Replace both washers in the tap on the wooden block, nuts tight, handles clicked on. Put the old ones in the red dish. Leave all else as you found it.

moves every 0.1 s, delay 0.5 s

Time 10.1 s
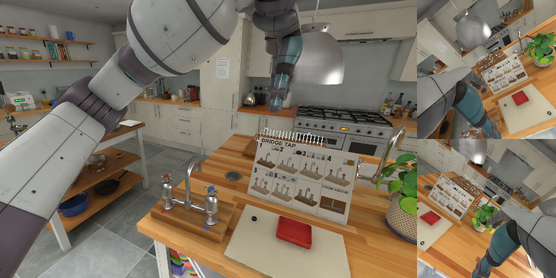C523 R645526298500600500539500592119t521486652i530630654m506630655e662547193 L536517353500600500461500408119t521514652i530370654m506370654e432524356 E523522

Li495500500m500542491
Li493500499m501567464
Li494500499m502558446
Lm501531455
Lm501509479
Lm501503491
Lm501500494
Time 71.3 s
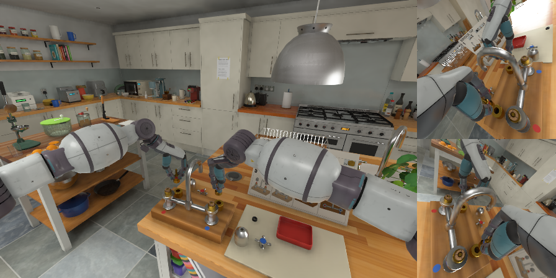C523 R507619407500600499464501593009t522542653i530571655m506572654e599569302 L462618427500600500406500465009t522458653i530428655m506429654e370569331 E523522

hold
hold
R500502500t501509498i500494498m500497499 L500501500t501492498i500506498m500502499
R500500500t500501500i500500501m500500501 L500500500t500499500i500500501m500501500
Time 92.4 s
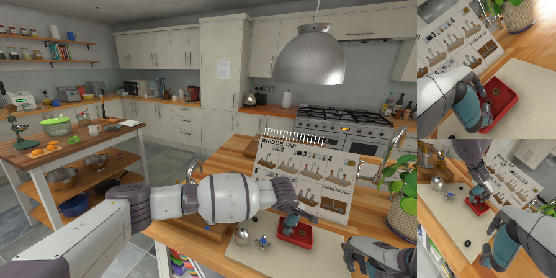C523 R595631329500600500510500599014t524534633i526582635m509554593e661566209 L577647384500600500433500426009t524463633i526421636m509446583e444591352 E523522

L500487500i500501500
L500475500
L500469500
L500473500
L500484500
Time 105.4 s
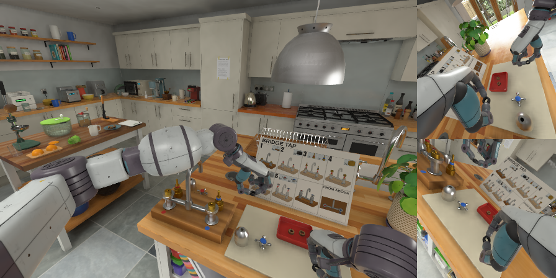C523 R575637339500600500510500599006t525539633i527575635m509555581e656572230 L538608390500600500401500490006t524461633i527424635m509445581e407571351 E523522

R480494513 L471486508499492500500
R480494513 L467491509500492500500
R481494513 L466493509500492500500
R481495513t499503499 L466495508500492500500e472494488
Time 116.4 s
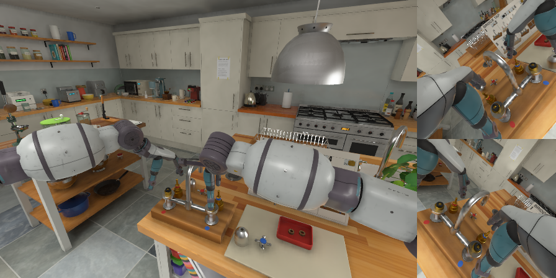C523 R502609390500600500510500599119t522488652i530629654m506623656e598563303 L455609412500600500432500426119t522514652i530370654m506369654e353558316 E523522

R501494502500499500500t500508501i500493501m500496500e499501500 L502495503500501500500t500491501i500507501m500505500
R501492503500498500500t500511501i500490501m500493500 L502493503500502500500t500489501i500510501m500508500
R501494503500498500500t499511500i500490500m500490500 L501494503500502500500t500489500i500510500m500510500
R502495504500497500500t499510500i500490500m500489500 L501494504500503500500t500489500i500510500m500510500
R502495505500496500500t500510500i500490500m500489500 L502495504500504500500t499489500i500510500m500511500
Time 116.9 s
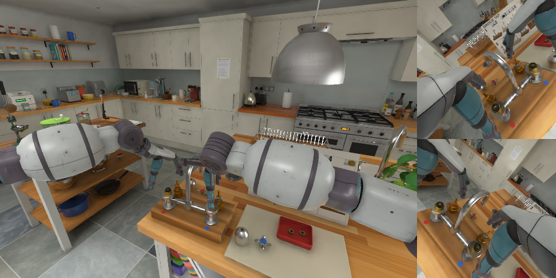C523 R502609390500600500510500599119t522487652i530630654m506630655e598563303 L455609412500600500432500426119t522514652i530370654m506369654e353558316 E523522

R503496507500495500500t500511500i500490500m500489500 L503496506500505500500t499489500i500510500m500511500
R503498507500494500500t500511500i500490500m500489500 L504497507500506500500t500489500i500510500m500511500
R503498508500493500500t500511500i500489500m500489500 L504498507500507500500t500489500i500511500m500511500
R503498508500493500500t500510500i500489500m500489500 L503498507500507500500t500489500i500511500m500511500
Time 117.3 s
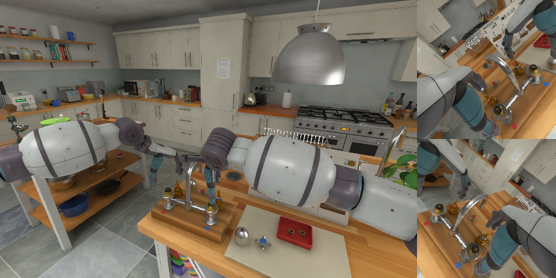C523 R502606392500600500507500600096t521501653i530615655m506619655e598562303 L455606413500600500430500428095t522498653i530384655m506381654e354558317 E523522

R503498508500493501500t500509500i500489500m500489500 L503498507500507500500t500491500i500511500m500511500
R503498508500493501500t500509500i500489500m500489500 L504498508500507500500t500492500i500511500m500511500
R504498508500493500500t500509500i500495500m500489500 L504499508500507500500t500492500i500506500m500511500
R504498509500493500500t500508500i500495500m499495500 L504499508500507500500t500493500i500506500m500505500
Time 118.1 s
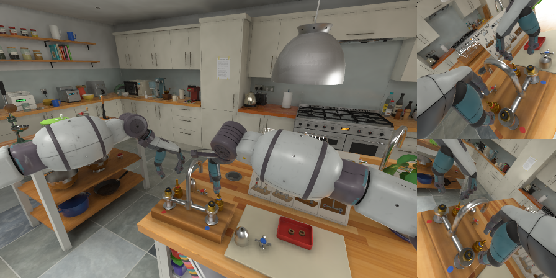C523 R504605398500600500489500599047t521524653i529590655m506593655e600561303 L458604418500600500419500442046t521475653i530410655m506407654e359560322 E523522

R503500507501493500500t500501500 L503500507500507500500t500499500
R503499507500493500500 L503500507500507500500m500501500e509499508
R503501507500494500500 L503501506500506500500
R501503506500495500500 L502503505500504500500i500499500
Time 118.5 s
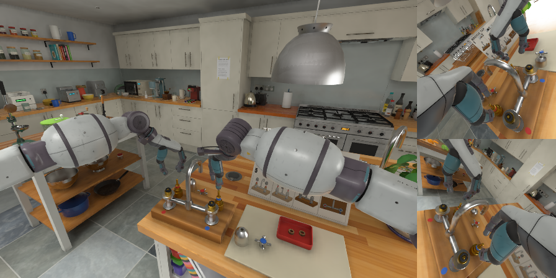C523 R506604401500600500479500598036t521530653i529585655m506586655e600561302 L460604422500600500413500451036t521471653i530415655m506414654e363561326 E523522

R501505504 L501505503500503500500
R501505503500498501500 L501505503500502500500
R501505502500498500500 L501505503500502501500
R501506502500498500500 L502506502
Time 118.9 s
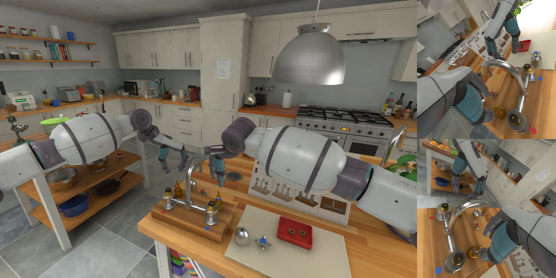C523 R507604405500600500469500595034t521531653i529585655m506586655e600561302 L461603425500600500408500461034t521470653i530415655m506415654e367561330 E523522

R501504502 L501504502500501500500
L500502501
hold
hold
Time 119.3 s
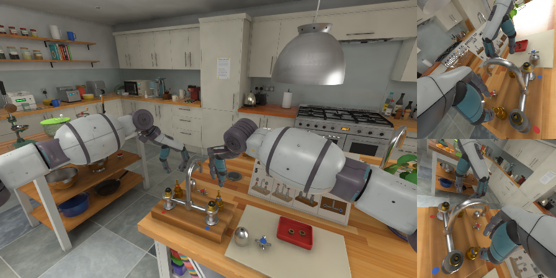C523 R507606406500600500465500594034t521531653i529585655m506586655e600562302 L462605426500600500407500464035t521470653i530415655m506415654e369562331 E523522

hold
hold
R500513500 L500513500
R499528500 L500528501
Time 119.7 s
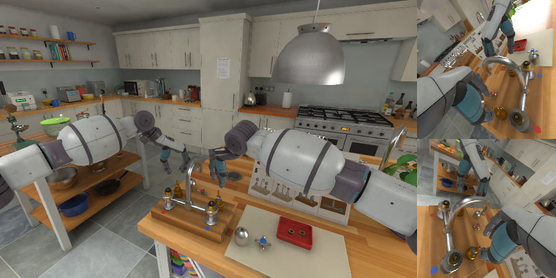C523 R508607407500600500464500593034t521531653i529585655m506586655e600563302 L462607427500600500406500465035t521470653i530414655m506415654e370563332 E523522

R499542500 L500542501
R500543501t500501500i500498500m500498500 L500543501t500498500i500503500m500502500e500511498
R501536501t500505500i500494500m500495500 L500536500t500495500i500506500m500505500e500507499
R500525500m500495500 L500525499i500506500
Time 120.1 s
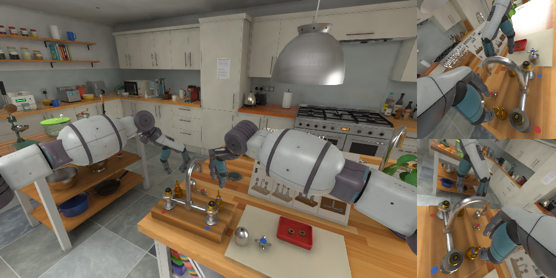C523 R508607407500600500464500593034t521531653i529585655m506586655e600563302 L462607427500600500406500465035t521470653i530414655m506415654e370563332 E523522

R500511499t500504500i500494500m500494500 L500512499t500496500i500506500m500505500
R500503499t500504500i500494500m500494500 Lt500496500i500506500m500505500
Rt500504500i500494500m500494500 Lt500496500i500506500m500505500
Rt500504500i500494500m500494500 Lt500496500i500506500m500505500
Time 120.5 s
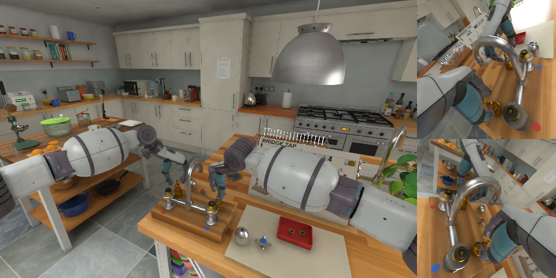C523 R508624407500600500464500593033t521532653i529584655m506585655e599571301 L462623427500600499406499465032t521469653i530416655m506416654e370567331 E523522

Rt500504500i500494500m500494500 Lt500496500i500507500m500505500
Rt500504500i500498500m500494500 Lt500496500i500505500m500505500
Rt500503499i500497499m500499499 L500500500t499500500i500501499m500502500
Rt500510497i500493497m500498498 Lt500493498i500506498m500501499
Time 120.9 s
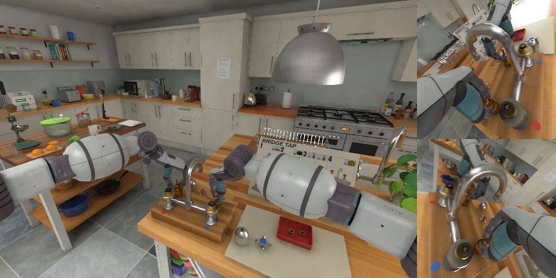C523 R508628407500600500464500593019t522537653i529576655m506577655e599574301 L462627427500600500406500465019t522463653i530424655m506423654e370569331 E523522

Rt501513496i500491496m501497497 Lt501486496i499510496m500503498
Ri500492497
Rt501512496i500491497m501495498 Lm500504498
Rt501513496 Lt502487496m500505498
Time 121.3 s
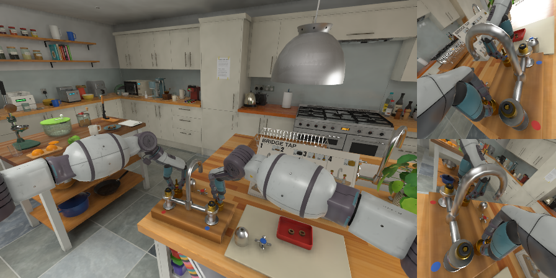C523 R508628407500600500464500593012t522540654i529572655m505572656e599574301 L462627427500600500406500465012t522461654i530429656m506427655e370569331 E523522

Li500509497
Rm500494498 Lt502486496
Rt502513496i499491497 Lm501505498
Rt502514496
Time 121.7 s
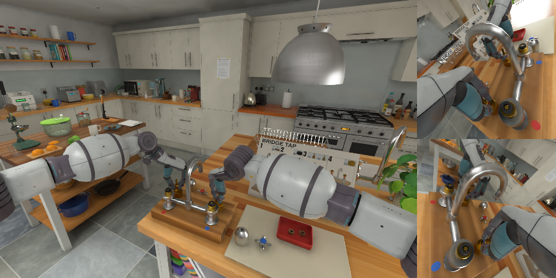C523 R508628407500600500464500593010t521541653i530570654m506573654e599574301 L462628427500600500406500465010t521459653i530431655m506427654e370569331 E523522

R499498500 L500498500t502486496i499509497
R499491500 L500490500
R500480499t503515496i499490497 L500478500t502485496
R500468498m500494497 L500464499m500506498
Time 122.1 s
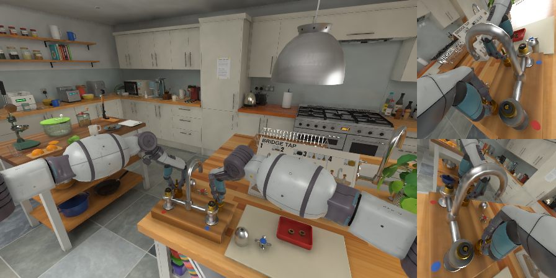C523 R508628407500600500464500593010t521541653i530570654m506572655e599574301 L462628427500600500406500465008t521458653i530431654m505427654e370569331 E523522

R499462496500501500500t503516495i499489496m500493497 L500456497t502484495i499510496
R496467492500505500500t502517495 L498461493500496500500t502483495i499511496m501507497
R494476489500510500500m501493497 L495474489500492500500
R492486484500514500500e499495502 L493485484500487500500
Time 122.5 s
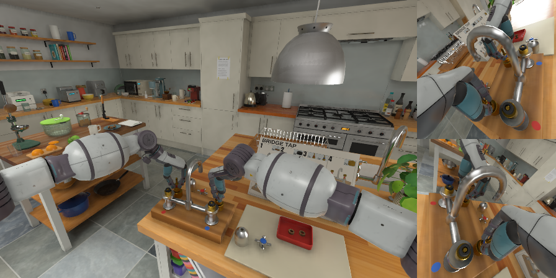C523 R507626406500600500464500593010t521541653i530570654m506572655e599573301 L462625426500600500406500465008t521458653i530431655m506427654e370568331 E523522

R490488482500517500500 L492490482500483500500
R489490479500518500500 L492493479500481500500
R489490478500518499500 L492495477500481499500
R490494479499518499500 L492498477500482499500
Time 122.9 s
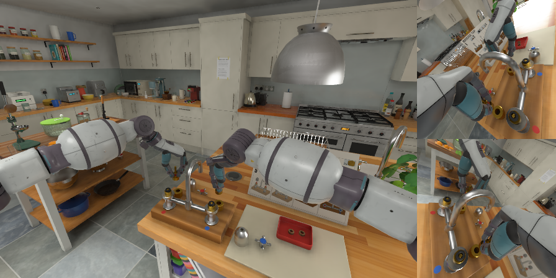C523 R506612405500600500469500595009t522542653i529569655m505572654e600566302 L461610425500600500408500461008t521458653i530431655m505427655e368564331 E523522

R491499482499516499500 L492502480500484500500
R494509489499510499500 L495510487500490500500e490495489
R497516495 L498517495e496498495
R500514500 L500515500
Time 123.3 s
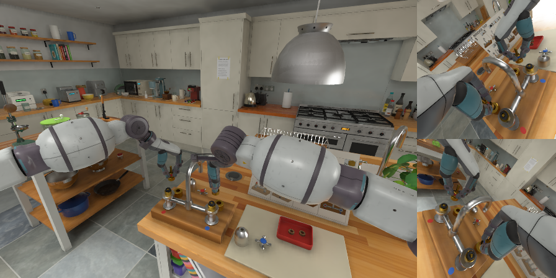C523 R502607396499600501495499600009t522542653i529569655m505572654e599563303 L458605416500600500422500438008t521458653i530431655m506427655e357560321 E523522

L501505501
R500501500
hold
hold
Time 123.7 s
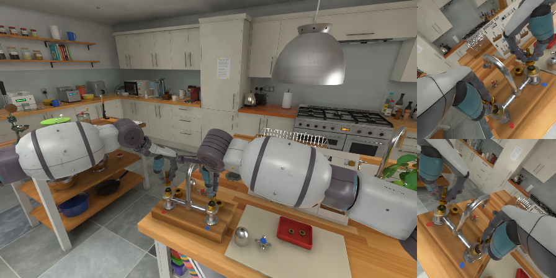C523 R500608391500600500511500599009t522542653i529569655m505572654e597563304 L456608410500600500433500426008t521458653i530431655m506427655e353558316 E523522

hold
hold
R500500500 L501501500
R500502500 L501503499
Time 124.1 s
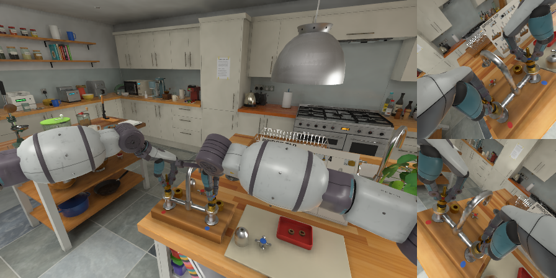C523 R500611391500600500511500599009t522542653i529569655m505572654e596564304 L456611410500600500432500426008t521458653i530431655m506427655e353558315 E523522

R500505499 L501505499
R500508499 L500507500
R500507500 L500506500
R500505501 L500505500
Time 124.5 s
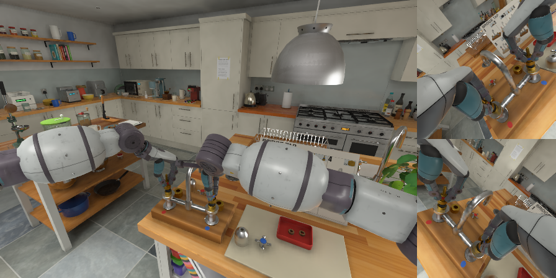C523 R500611391500600500511500599009t522542653i529569655m505572654e596564304 L456611410500600500432500426008t521458653i530431655m506427655e353558315 E523522

hold
L500505501
hold
R499503501 L500504501
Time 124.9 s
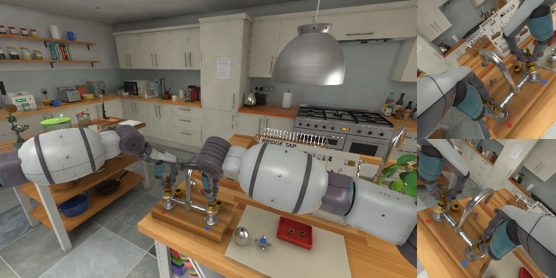C523 R500613391500600500511500599009t522542653i529569654m505572654e596565304 L456613410500600500432500426008t521458653i530431655m506427655e353559316 E523522

R499499501 L500499501
R499495501 L500495501
R500494501 L500495501
Rt500517494 L500495500
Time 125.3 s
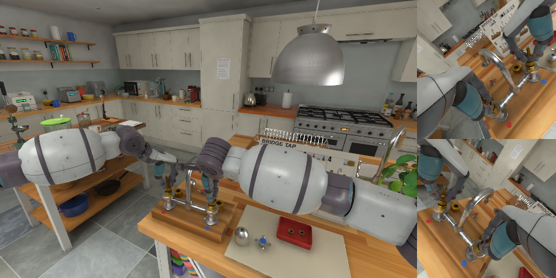C523 R500613391500600500511500599008t522542653i529568654m506572654e596566305 L456613411500600501432501426008t521458653i530432655m506428654e353559316 E523522

R501497499 L501497498
hold
R501501500 L501502499
R501506500 L500506500
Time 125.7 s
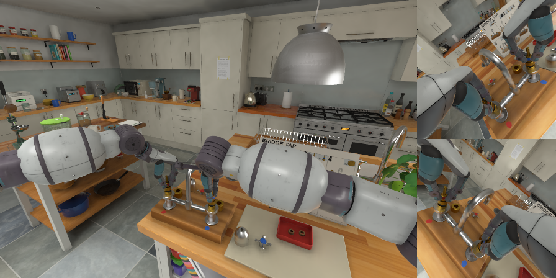C523 R499612390500600500511500599008t522542653i529568654m505572654e596565304 L456612410500600500432500426008t521458653i530432655m506427654e353559315 E523522

R501508500 L500508500
R500507500 L500507500
R500504500
hold
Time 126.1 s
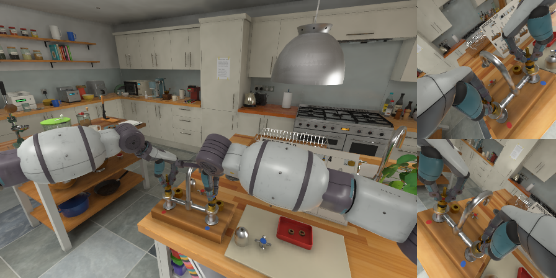C523 R500611391500600500511500599008t522542653i529568654m505572654e596564304 L456611410500600500432500426008t521458653i530432655m506427654e353559316 E523522

R500504500
hold
hold
hold
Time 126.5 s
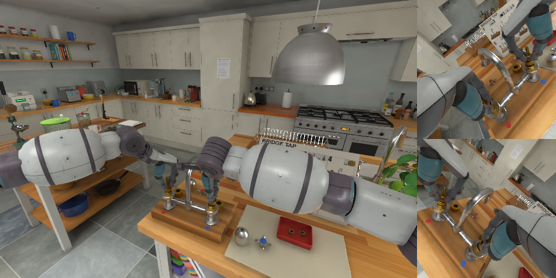C523 R500613391500600500511500599008t522542653i529568654m505572654e597565304 L456614410500600500432500426008t521458653i530432655m506427654e353559316 E523522

R499499500i500492497
R499494500
hold
R500496500
R498499500
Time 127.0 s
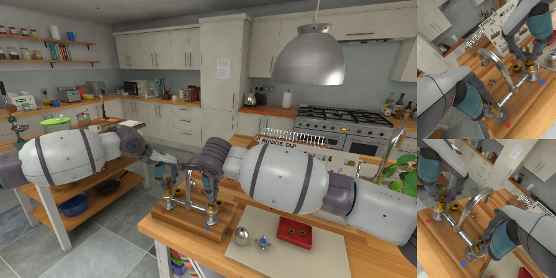C523 R500613391500600500511500599008t522542653i529568654m505572654e597565304 L456614410500600500432500426008t521458653i530432655m506427654e353559316 E523522

R497498500e497503501
R497498500
R499500500 L500501500i500509496m500507496
R500502501
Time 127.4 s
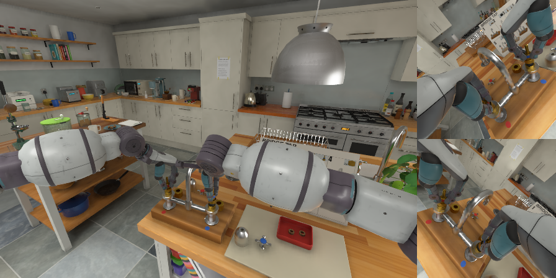C523 R500612390500600500511500599008t522542653i530568654m505572655e597564304 L456614410500600500432500426008t521458653i530432655m506427654e353559315 E523522

R500506500
R500508500
R500507500
hold
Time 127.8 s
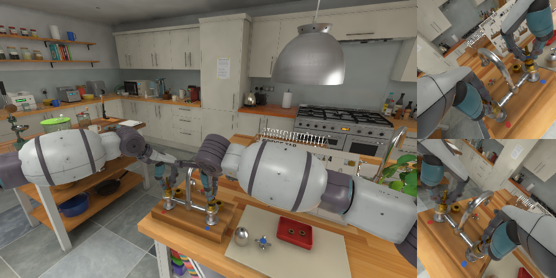C523 R499611390500600500511500599008t522542653i530568654m505572655e596565304 L456614410500600500432500426008t521458653i530432655m506427654e353559316 E523522

hold
hold
hold
R501499500
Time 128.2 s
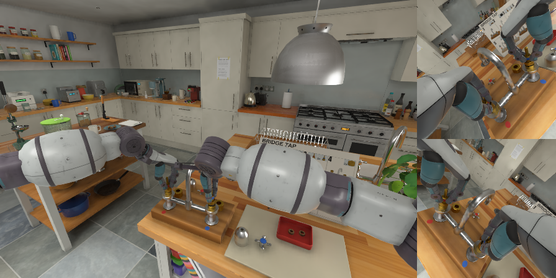C523 R499613391500600500511500599008t522542653i530568654m505572654e596566304 L456614410500600500432500426007t522457653i530432654m505427654e353559316 E523522

R501495500
R500494500
R500496500
R501498501
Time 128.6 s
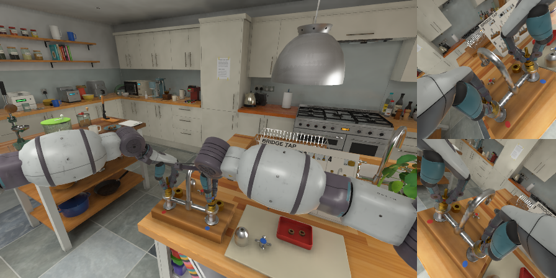C523 R499613391500600500511500599008t522542653i530568654m506572654e596566304 L457614410500600500432500426007t522457653i530432654m505427654e353559316 E523522

R502498502
hold
R501500500
R501503500
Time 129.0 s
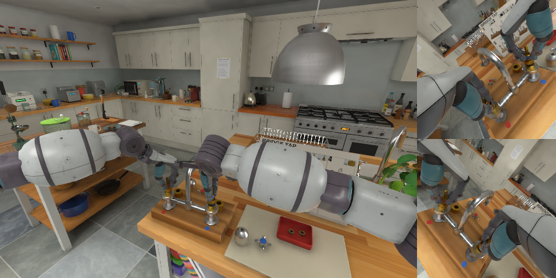C523 R499612390500600500511500599008t522542653i530568654m505572655e596565304 L456614410500600500432500426007t522457653i530432654m505427654e353559315 E523522

R500506500
R500508500
R500507500
R500504500
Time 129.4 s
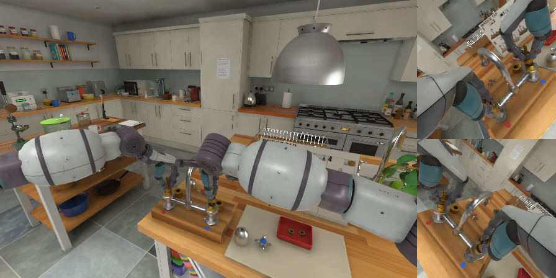C523 R499611391500600500511500599008t522542653i530568654m505572655e596564304 L456614410500600500432500426007t522457653i530432654m505427654e353559316 E523522

hold
Rt501515495m501491496
Lt501484494i499508497m501508497
hold
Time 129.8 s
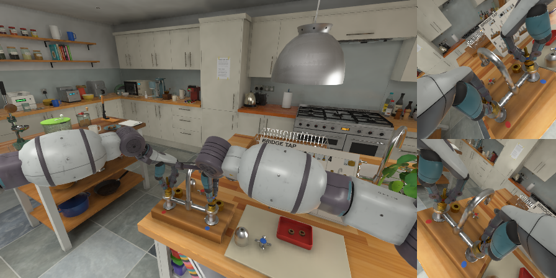C523 R500613391500600500511500599008t522542652i530569654m505572655e596566304 L456614410500600500432500426007t522457653i530432654m505427654e353559316 E523522

R500504500
R500506500
hold
R500505499
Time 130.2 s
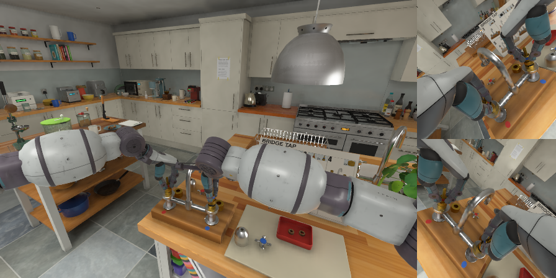C523 R500614391500600500511500599008t522543652i530569654m506573655e596566304 L456614410500600500432500426007t522457653i530432654m505427654e353559316 E523522

hold
hold
R500501500 L500502499
L500504500
